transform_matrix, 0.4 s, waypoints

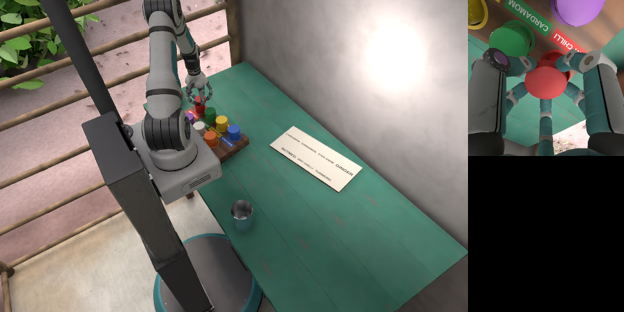R 346 475 130, 0 -1 -100, 16 99 -1, 49, tips 0 -33 146, 31 -10 146, 19 26 146, -19 26 146, -31 -10 146. Base. Camera -66 -694 1123, 28 59 -76, 86 -51 -9
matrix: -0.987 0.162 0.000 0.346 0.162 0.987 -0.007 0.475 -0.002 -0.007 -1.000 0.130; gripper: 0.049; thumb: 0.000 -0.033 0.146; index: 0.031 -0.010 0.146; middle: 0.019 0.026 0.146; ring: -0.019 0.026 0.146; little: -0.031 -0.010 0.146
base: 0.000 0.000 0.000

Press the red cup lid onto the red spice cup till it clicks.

matrix: -0.987 0.162 0.000 0.343 0.162 0.987 -0.001 0.499 0.000 -0.001 -1.000 0.130; gripper: 0.034; thumb: 0.000 -0.018 0.139; index: 0.010 -0.004 0.135; middle: 0.005 0.007 0.135; ring: -0.005 0.010 0.137; little: -0.010 -0.003 0.136
